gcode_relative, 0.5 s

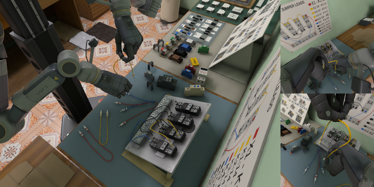R 402 8 148, -5 36 -93, 97 26 4, 0, tips 18 39 107, 20 50 108, 6 44 71, -10 40 63, -21 39 57. L 400 28 281, -9 -35 -93, -97 25 0, 0, tips 18 -45 105, 18 -58 107, 6 -45 65, -10 -42 57, -22 -41 52. Base. Camera 746 -315 734, -37 46 -80, 82 58 -5

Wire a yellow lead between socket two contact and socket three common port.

T1 G91 G1 X-0.6 Y-43.3 Z105.7 A-0.1 B1.0 C-0.2 S0.0
T1 M100 (middle) 0.1 0.1 -3.6
T1 M100 (ring) 0.2 0.4 -3.9
T1 M100 (little) -0.8 0.8 -2.5
T2 G91 G1 X-0.8 Y27.6 Z5.8 A-0.1 B0.1 C2.7 S0.0
